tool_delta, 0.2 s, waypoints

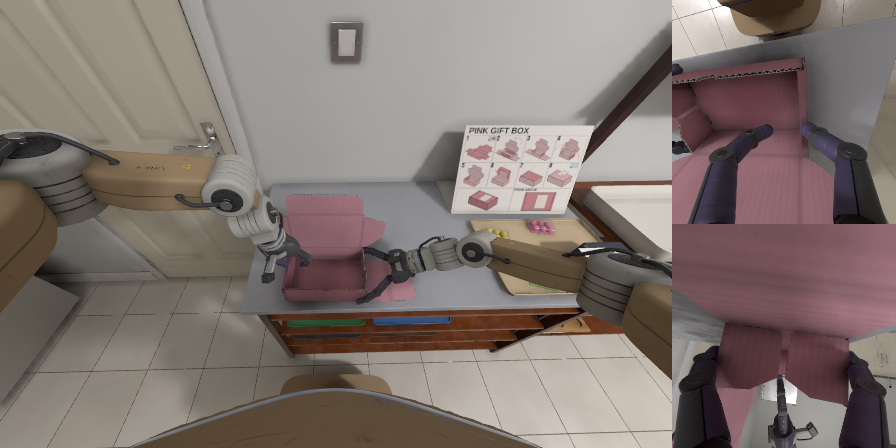R 66 576 312, -84 54 6, -1 9 -100, 126, tips 0 -78 144, 0 75 145. L -110 517 312, 15 97 19, -99 13 10, 31, tips 0 28 148, 0 -20 147. Base. Head 0 49. Camera 606, 0 75 66, 100 0 0

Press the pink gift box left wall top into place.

R501495501500500500495t500508504i500482506 L500499501499500499484t500492498i500499500 B500501500 E501500
